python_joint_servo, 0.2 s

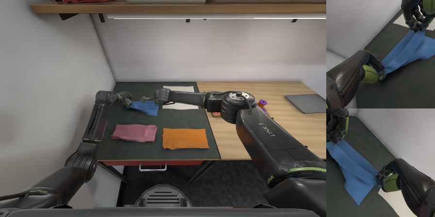R joints 78 8 -102 66 -141 48 -110, 629 40 867, 14 3 -99, 96 24 14, 0, tips 16 43 123, 22 55 125, 4 53 124, -12 49 122, -28 52 110. L joints 30 16 -10 85 24 -68 -6, 612 222 866, 13 -3 -99, -96 25 -13, 0, tips 16 -44 122, 21 -59 125, 4 -58 124, -13 -55 122, -28 -56 109. Torso joints 447. Base. Head 0 49. Camera 103 1 1413, 66 0 -75, 0 -100 0
right.servo_j([1.358, 0.133, -1.776, 1.160, -2.457, 0.840, -1.917])
right.gripper.move(0.000)
right.move_thumb(0.016, 0.043, 0.123)
right.move_index(0.022, 0.055, 0.125)
right.move_middle(0.004, 0.053, 0.124)
right.move_ring(-0.012, 0.049, 0.122)
right.move_little(-0.028, 0.052, 0.110)
left.servo_j([0.529, 0.274, -0.167, 1.487, 0.425, -1.191, -0.101])
left.gripper.move(0.000)
left.move_thumb(0.016, -0.044, 0.122)
left.move_index(0.021, -0.059, 0.125)
left.move_middle(0.004, -0.058, 0.124)
left.move_ring(-0.013, -0.055, 0.122)
left.move_little(-0.028, -0.056, 0.109)
torso.move(0.447)
base.move(0.000, 0.000, 0.000)
head.move(-0.001, 0.850)

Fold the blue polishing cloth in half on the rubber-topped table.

right.servo_j([1.382, 0.160, -1.769, 1.230, -2.481, 0.873, -1.884])
right.move_thumb(0.016, 0.052, 0.120)
right.move_index(0.021, 0.047, 0.122)
right.move_middle(0.004, 0.053, 0.123)
left.servo_j([0.528, 0.285, -0.154, 1.536, 0.437, -1.215, -0.092])
left.move_thumb(0.017, -0.050, 0.119)
left.move_index(0.020, -0.053, 0.123)
left.move_middle(0.004, -0.056, 0.124)
